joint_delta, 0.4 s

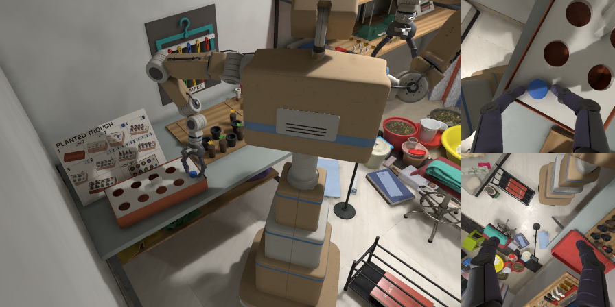R joints 153 33 -113 115 -83 52 74, 292 -251 528, 0 0 -100, 0 100 0, 126, tips 0 -74 146, 0 74 147. L joints 45 90 -127 123 -30 -32 6, -51 471 85, -30 6 -95, 18 98 0, 43, tips 0 30 146, 0 -30 146. Torso joints 660. Base. Camera -996 -69 1127, 70 27 -66, 31 -95 -5

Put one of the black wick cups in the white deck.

L507519511518477497502501t500500500i500500500
